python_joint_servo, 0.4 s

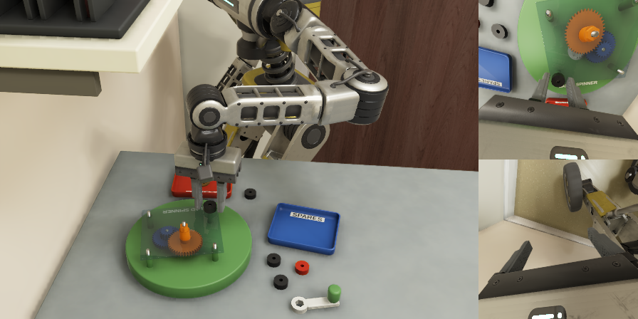R joints -42 9 -1 83 9 -41 0, 42 -272 459, 0 0 -100, 0 100 0, 110. L joints 39 83 -35 100 -95 95 -116, 377 464 916, 0 0 -100, 77 -64 0, 33. Torso joints 376. Base. Camera 660 1136 1532, -37 -73 -58, -89 45 0
right.servo_j([-0.733, 0.162, -0.024, 1.449, 0.162, -0.714, 0.004])
right.gripper.move(0.110)
left.servo_j([0.680, 1.441, -0.615, 1.745, -1.657, 1.656, -2.019])
left.gripper.move(0.033)
torso.move(0.376)
base.move(0.000, 0.000, 0.000)

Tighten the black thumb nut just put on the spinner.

left.servo_j([0.667, 1.438, -0.599, 1.746, -1.660, 1.658, -1.081])
